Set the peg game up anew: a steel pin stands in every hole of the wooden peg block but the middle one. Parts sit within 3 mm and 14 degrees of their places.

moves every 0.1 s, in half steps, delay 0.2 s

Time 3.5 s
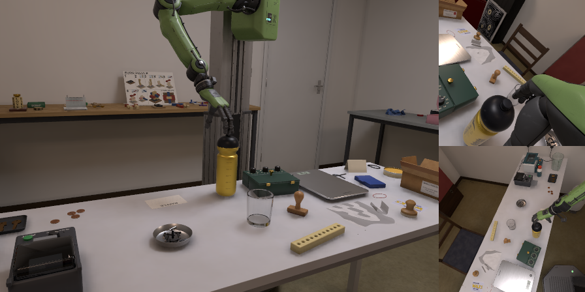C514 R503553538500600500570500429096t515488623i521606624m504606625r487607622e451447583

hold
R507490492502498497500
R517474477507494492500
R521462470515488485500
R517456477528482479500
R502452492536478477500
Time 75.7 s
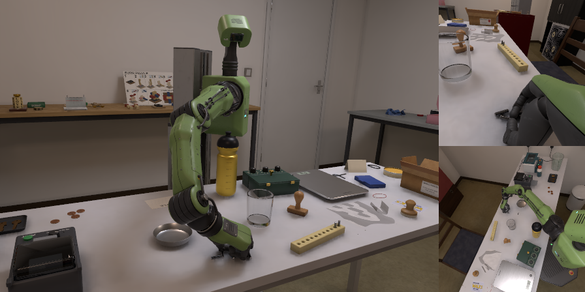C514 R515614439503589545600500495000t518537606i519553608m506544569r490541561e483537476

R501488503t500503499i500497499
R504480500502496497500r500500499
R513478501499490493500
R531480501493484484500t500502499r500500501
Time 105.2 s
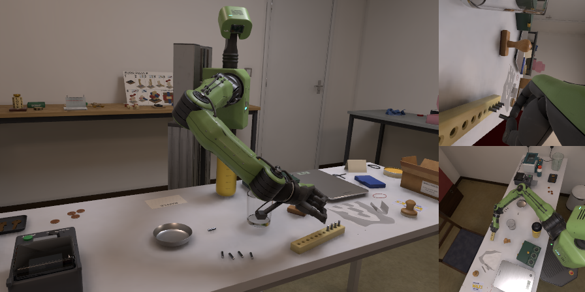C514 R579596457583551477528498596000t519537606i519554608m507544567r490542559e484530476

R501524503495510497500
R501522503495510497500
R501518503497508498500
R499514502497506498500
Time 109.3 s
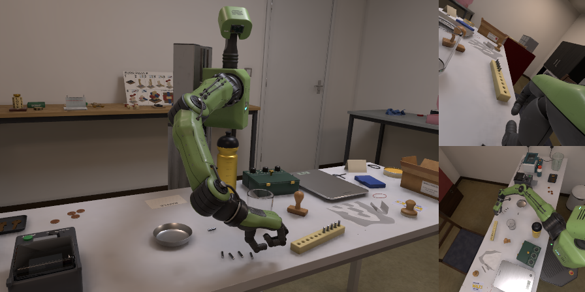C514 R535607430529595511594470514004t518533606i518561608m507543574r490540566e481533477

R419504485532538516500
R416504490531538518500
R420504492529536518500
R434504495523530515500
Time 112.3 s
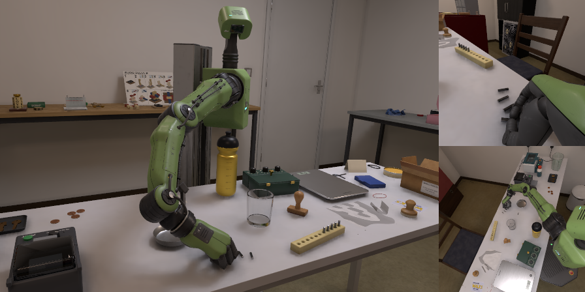C514 R507614432525586544588499453000t518535606i519553608m507543574r490540566e474538481

Rt500503499i500498499m500500497r500500497
Rt500502499m500500497r500500497
Ri500497499m500500497
Rt499501500i500498500r500501498
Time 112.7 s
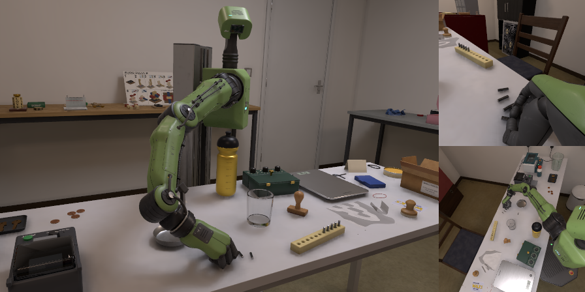C514 R507614432525586544588499453000t518536606i519553607m507543570r490540562e474538481

Ri500498499m500501499
R500496500
R500488500503498499500t500503500i501498499
R504480500501494498500
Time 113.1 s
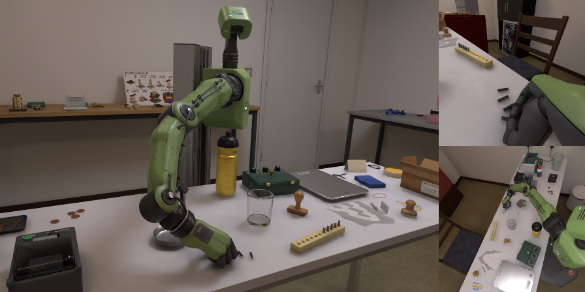C514 R507614432525586544588499453000t518536606i519553608m507544568r490541560e474538481

R513478501497490494500i500498499
R529478502488480489500t500502499
R543480505479470484500
R555480508472464480500
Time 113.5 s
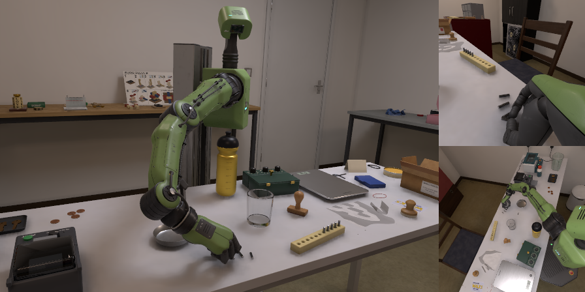C514 R509610432525586544591495458000t518537607i519553608m507544568r490541560e475538481

R563482510469462478500
R566486514466462479500
R566490516464462478500
R564492522464462478500
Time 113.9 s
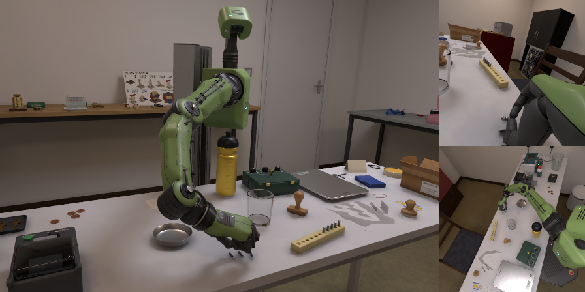C514 R521607433528590533596476487000t518537607i519553608m507544568r490541560e477536479

R563492526464462478500
R561492527463462480500t501503498i501496498
R557492529464462478500t500503499i500497499
R551490531465462476500
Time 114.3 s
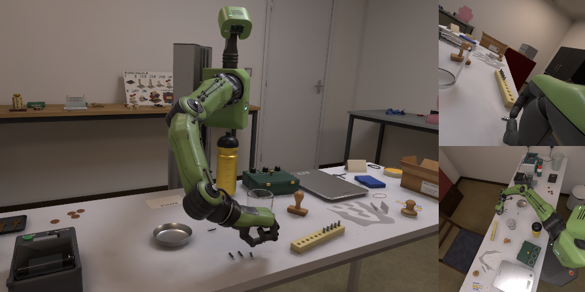C514 R536605437535592517589462523000t518537607i519553608m507544568r490541560e480535478

R545486530465464476500i501497498
R541482525466464474500t500503498
R539482524465466472500
R539484520464468471500i500496498
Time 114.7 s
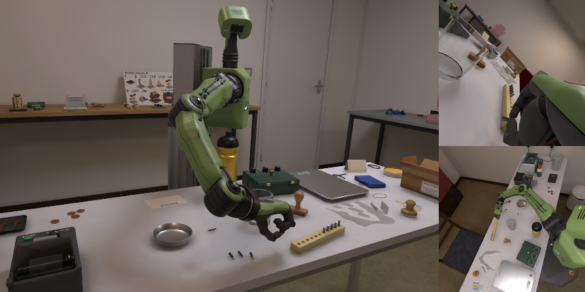C514 R547603442548588505571458556000t518537607i519553608m507544568r490541560e481533477

R540482518461470471500m500500499r500500499
R543484517459474470500t501504498m500500498r500501499
R548490517458476472500t501503499i501497498m500500499
R549494518456480473500
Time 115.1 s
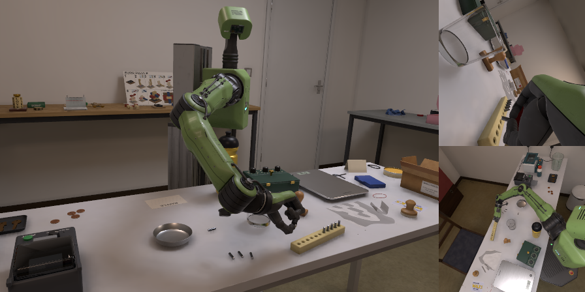C514 R556599446565575495546465582000t517536606i519553608m507544567r490541559e483532477

R551496519455482475500m500500501r500500501
R545496518460486478500
R535496515469490482500r500499501
R522498510481494489500m500500501
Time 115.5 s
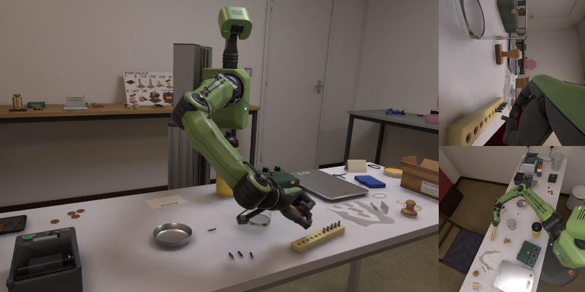C514 R568597450580558484528487595000t518537607i519553608m507544567r490542559e483531477

R509498505
hold
hold
hold
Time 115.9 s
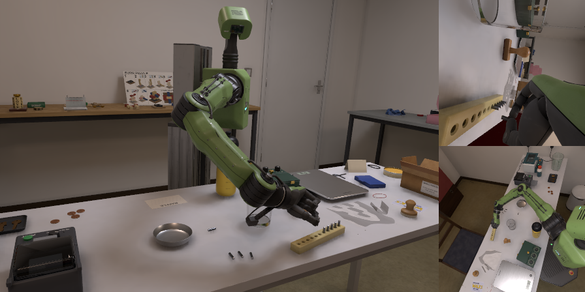C514 R572596451584550481524496597000t518537607i519553608m507544568r490541560e484531476

hold
R501514503497504501500
R502526505496510500500
R500530504496512500500
R500528504497510501500
R501524503497508501500
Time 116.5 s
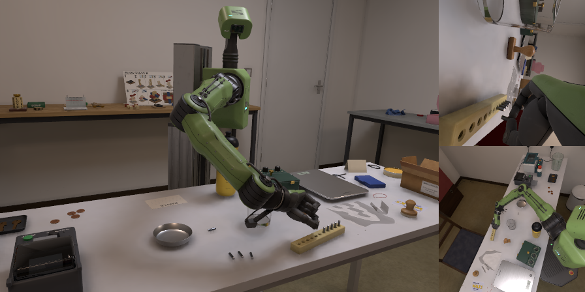C514 R572599452584550477528498596000t518537607i519553608m507544568r490541560e483532477

R502518501498508499500
R500512500498506499500
R500508500498504499500
R499506502499504502500
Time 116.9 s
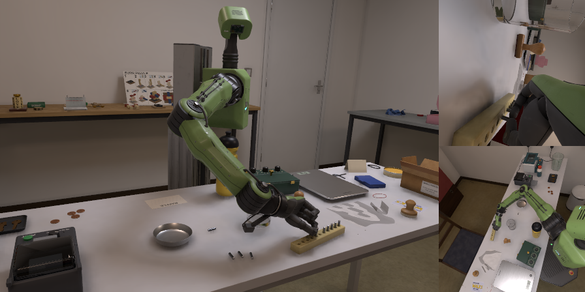C514 R572604452582549471534500594000t518537607i519553608m507544568r490541560e480536478

R499504502
R500502500500502500500
hold
hold
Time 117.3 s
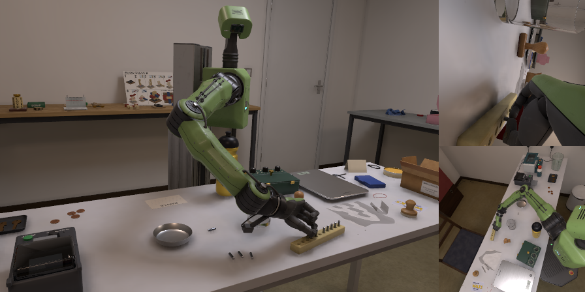C514 R572605452581550468536501593000t518537607i519553608m507544568r490541560e480536479

hold
Rt500501499i500499499
Rt499500500i500500501
Rt500498500i500502500
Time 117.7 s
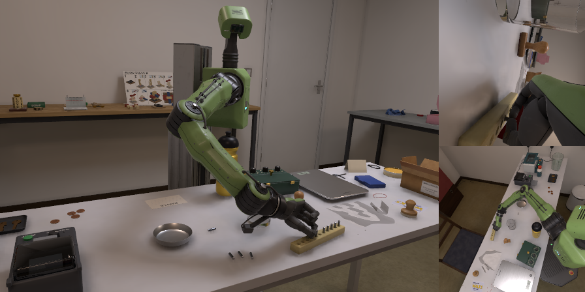C514 R572606452581549468537500593000t518537607i519553608m507544568r490541560e480537479

Rt500497500i500503500
Rt500495500i499508499m500500501r500500501
Rt500498500i499506500m500500504r500499503
Ri499504500m500499505r500499504
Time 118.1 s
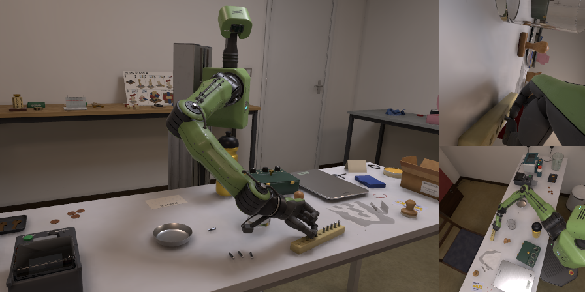C514 R572605452581549468537500593000t518535606i519555608m507544568r490541560e480537479

Rr500499504
R499494502503496499500m499500502r500500503
R496482503505490498500m499500502
R489474496512488502500
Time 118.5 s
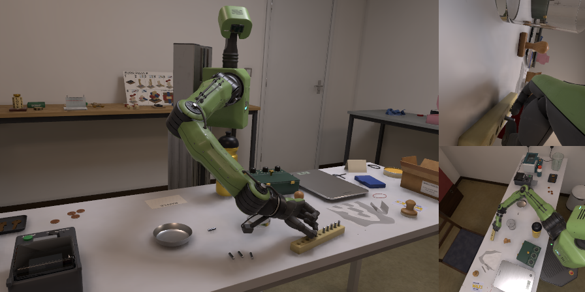C514 R572605452581549468536500593004t518533606i518561608m507543573r490540565e480537479

R477474483520494509500
R466480470530506517500
R455484461537516523500
R447490459538522526500
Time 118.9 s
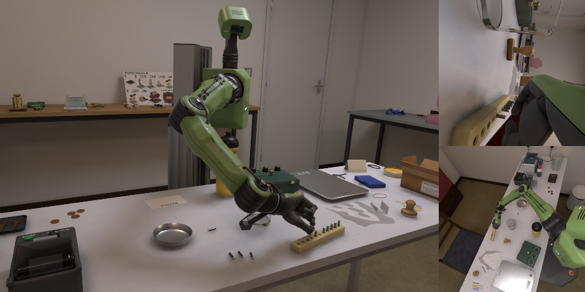C514 R568601450580556479532491594004t518533606i518561608m506543574r490540566e482534477

R446498461538526526500
R445506467538528526500
R443512471538528526500
R442514472538530526500
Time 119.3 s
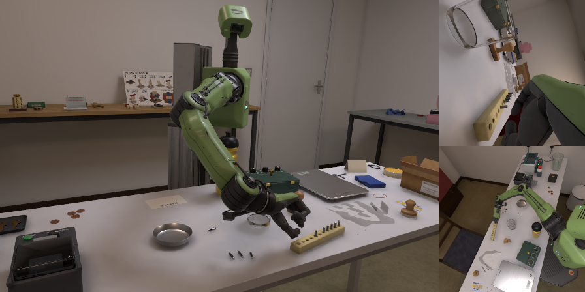C514 R557600441565575485550472582004t518533606i518561608m506543574r490540566e483531477

R443516475536532525500
R443514475535532524500
R445506476534534526500
R445500476534532526500
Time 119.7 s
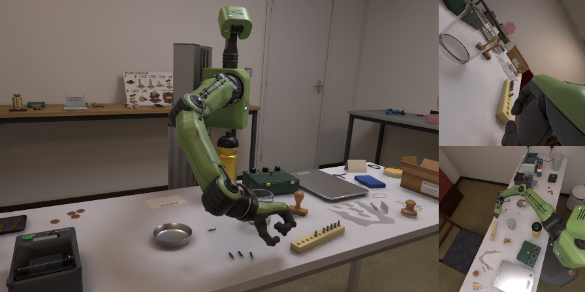C514 R545603437549587494570464562004t518533606i518561608m506543574r490540566e482532477

R446492477533532527500
R448486478535532528500
R450482479533534527500
R449482481533534527500
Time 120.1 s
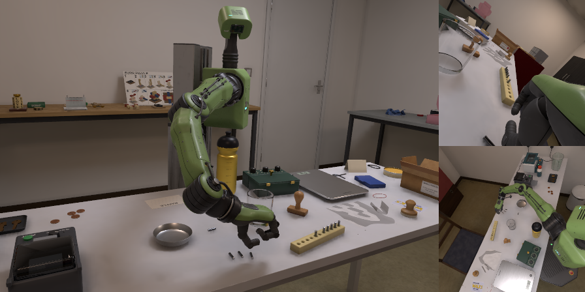C514 R531603431530595510590469530004t518533606i518561608m506543574r490540566e482532477

R448482482532534529500
R448486487530534528500
R448490491528532527500
R454492493523528524500
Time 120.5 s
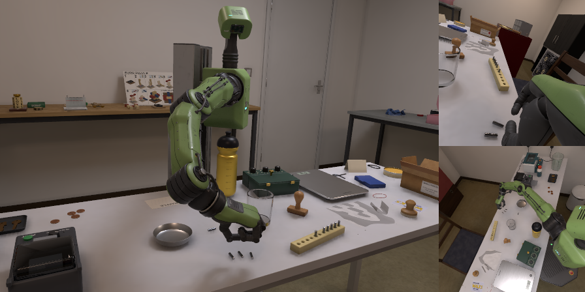C514 R519600428514595527599485499004t518533606i518561608m506543574r490540566e483529477

R463494496517522519500
R476496498511516513500
hold
hold
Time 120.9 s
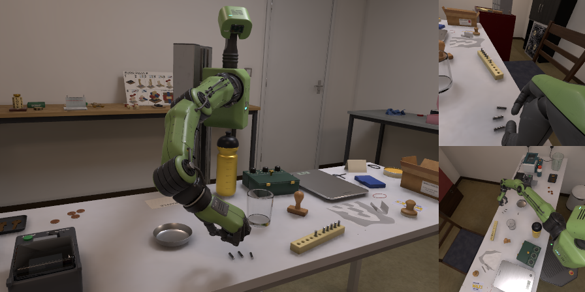C514 R509598427506591540598502479004t518533606i518561608m506543574r490540566e483529476

hold
R500504500
R500518500e500518500
R500534500e500536500
R500544500e500544500
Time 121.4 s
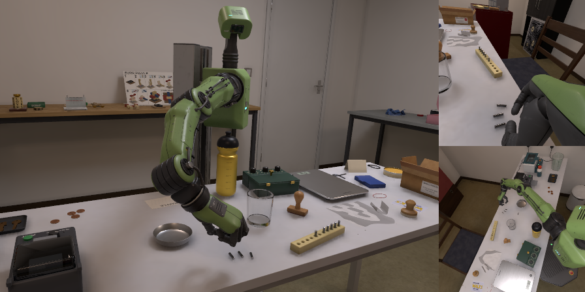C514 R509598427505591541597504477004t518533606i518561608m506543574r490540566e483529476

R500540500e500542500
R500526500e500530500
R500510500
hold
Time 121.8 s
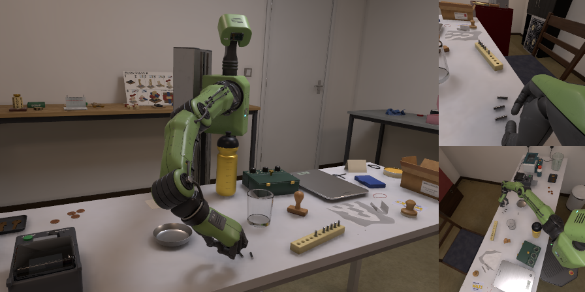C514 R509606427505591541597504478004t518533606i518561608m506543574r490540566e483537476

hold
hold
R510506508503498499500
R519512515505498498500
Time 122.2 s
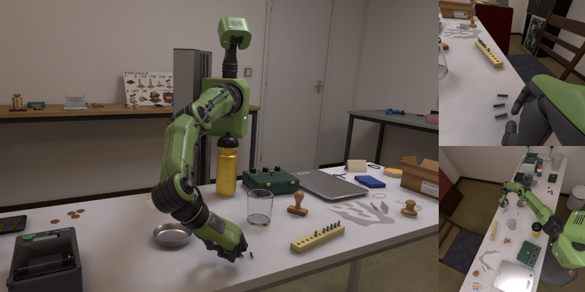C514 R509608427505591541597504478004t518533606i518561608m506543574r490540566e483538476

R519518515
R515522511
R508520507499500502500
R503516502497500501500
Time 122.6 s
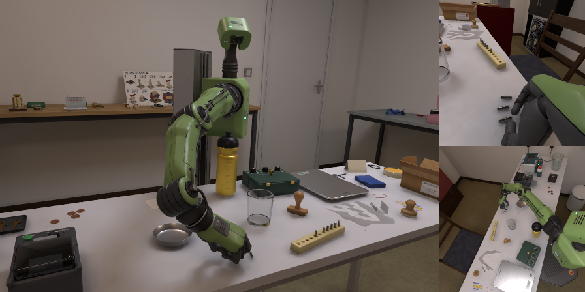C514 R511610430506590543598504478004t518533606i518561608m506543574r490540566e483538476

R502512501
R500512500498502499500
hold
hold
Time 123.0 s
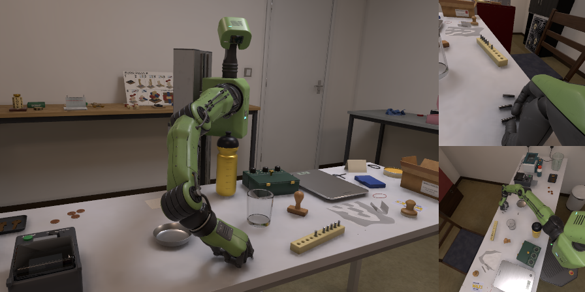C514 R513613430505591542598504478004t518533606i519560607m506543574r490540566e483539476

hold
hold
Ri499501501
hold
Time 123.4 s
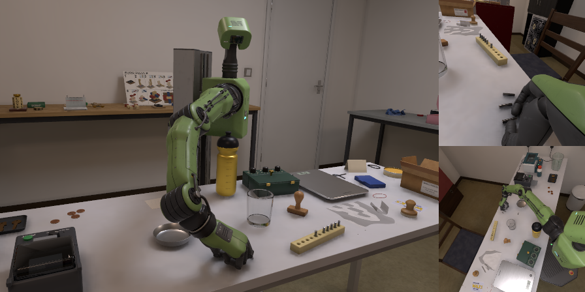C514 R513614430506591541597504478004t518533606i519560607m506543574r490540566e482539477

Rt500504500i500497501
Rt499505500i500496501
Rt500504500
Ri501495500
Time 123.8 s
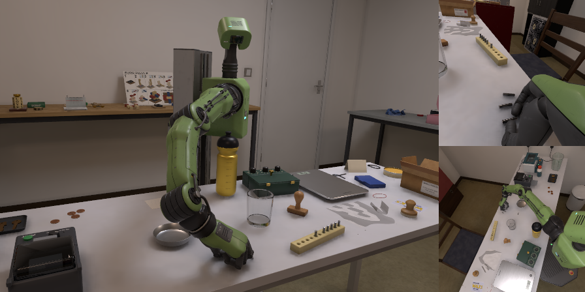C514 R513614430506591541597504478003t518534607i518560607m506543574r490540566e482539477

Rt500501500
Rt500502500i501495500
Rt500499499i500499499
Rt500501498i500498498m500500497r500500497
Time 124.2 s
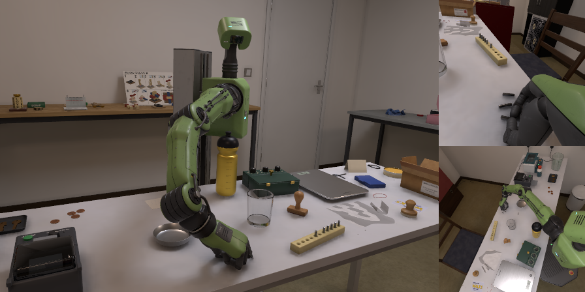C514 R513614430506591541597504477000t518538606i519555608m506543574r490540566e482539477

hold
Rt500504499i500497499m500500497r500500497
Rm500500497r500500497
Rm500500497
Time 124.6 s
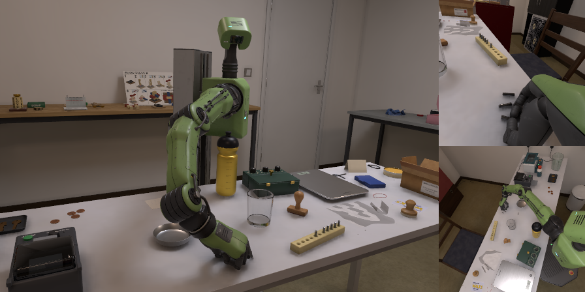C514 R513614430506591541597504477000t518537606i519554607m506543572r490540564e482539477

Rm500500497r500500497
Rm500500497r500501497
R500494500502498501500
R500486500503496499500t500503498m500500497
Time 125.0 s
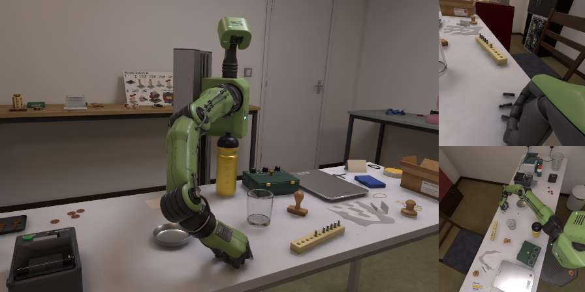C514 R513614430506591541597504477000t518538606i519554607m506543569r490540560e482539477

R508478502502492497500m500501498r500501499
R519476504498486492500t500501499m500501500r500501500
R534476505489476483500r500500501
R546478507482468474500m500500502r500500502
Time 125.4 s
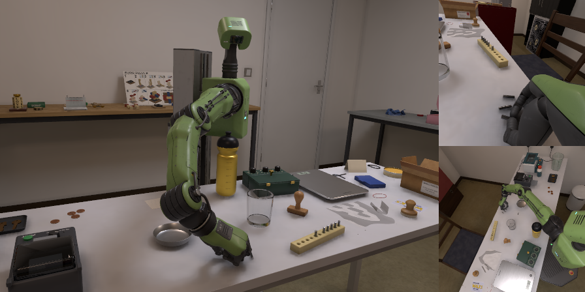C514 R513612430506590542598503480000t518538606i519554608m506544565r490542558e483538476

R554480510477462471500
R555484512474460469500
R555488517474462469500
R553494520474462469500t500502499m500500501r500499501
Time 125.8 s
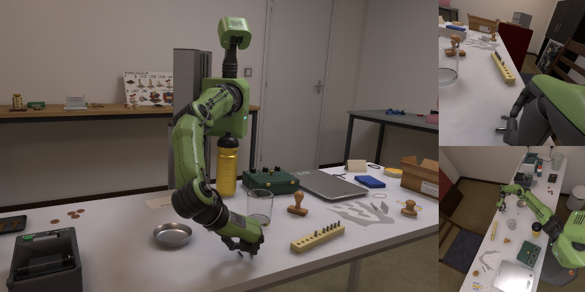C514 R522607431512594533599486503000t518537606i519554608m506544567r490542559e485537476

R551496524472462468500t500503499
R550496525472462468500i501496498m500500499r500500499
R546496528472464468500r500501498
R541494530472464468500m500501498
